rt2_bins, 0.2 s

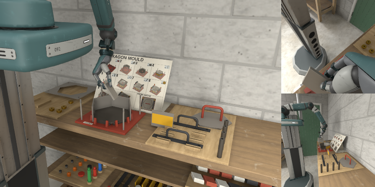R 69 453 206, 62 -27 -74, -79 -26 -56, 0, tips 15 42 124, 22 56 125, 3 57 125. Base. Camera 476 -495 553, -25 90 -35, 96 27 3

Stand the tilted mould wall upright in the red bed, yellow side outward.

0 125 125 129 122 140 160 255 128 128 128 128 128 128 128 128 128 128 128 128
